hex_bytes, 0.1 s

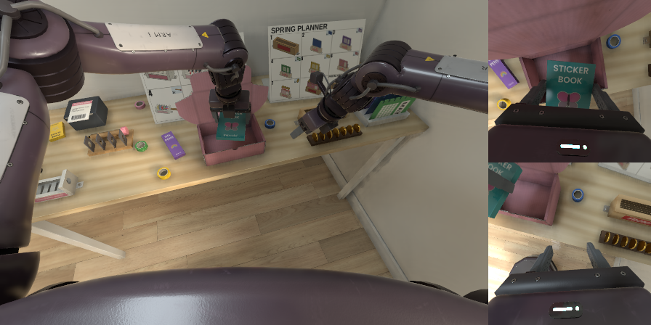R 184 468 436, -23 91 34, 83 0 56, 67. L -40 477 490, 1 97 24, 100 0 -5, 89. Base. Head 0 56. Camera 638, 0 83 56, 100 0 0

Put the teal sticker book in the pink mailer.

80080080080080080064680F7F782880B8007D6438800800800800800
